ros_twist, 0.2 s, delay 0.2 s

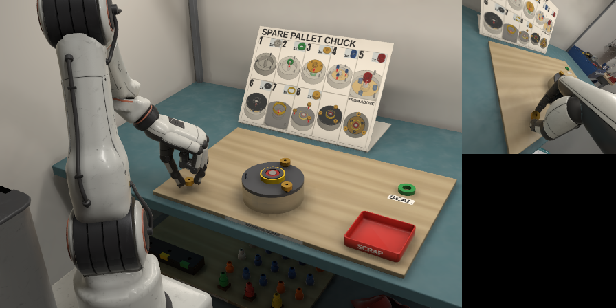R 489 168 43, 0 -1 -100, 66 -75 1, 8, tips 22 46 177, 22 87 178, 9 64 89, -15 61 80, -32 59 72. Base. Camera -450 -595 776, 72 49 -49, 53 -85 -6

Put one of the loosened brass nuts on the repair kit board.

twist: {linear: {x: 0.000, y: 0.000, z: -0.005}, angular: {x: 0.00, y: 0.00, z: 0.00}}
gripper: {position: 0.000}
thumb: {thumb_x: -0.002, thumb_y: -0.034, thumb_z: 0.008}
index: {index_x: -0.005, index_y: 0.038, index_z: 0.009}
middle: {middle_x: 0.000, middle_y: 0.000, middle_z: 0.000}
ring: {ring_x: 0.000, ring_y: 0.000, ring_z: 0.000}
little: {little_x: 0.000, little_y: 0.000, little_z: 0.000}
cmd_vel: {linear: {x: 0.000, y: 0.000}, angular: {z: 0.00}}
